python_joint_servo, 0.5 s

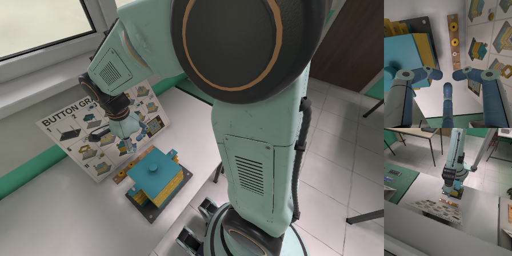R joints -6 2 112 -2 54 45, 389 34 167, 1 -1 -100, 79 -61 2, 21, tips 0 -20 132, 15 9 132, -15 9 132. Torso joints 186. Base. Camera 27 150 631, 41 -50 -77, -77 -63 0
arm.servo_j([-0.097, 0.042, 1.961, -0.040, 0.941, 0.779])
arm.gripper.move(0.021)
arm.move_thumb(0.000, -0.020, 0.132)
arm.move_index(0.015, 0.009, 0.132)
arm.move_middle(-0.015, 0.009, 0.132)
torso.move(0.186)
base.move(0.000, 0.000, 0.000)

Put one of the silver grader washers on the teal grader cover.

arm.servo_j([-0.084, 0.111, 1.940, -0.033, 0.890, 0.888])
arm.gripper.move(0.022)
arm.move_thumb(0.000, -0.019, 0.133)
arm.move_index(0.016, 0.009, 0.133)
arm.move_middle(-0.016, 0.010, 0.133)
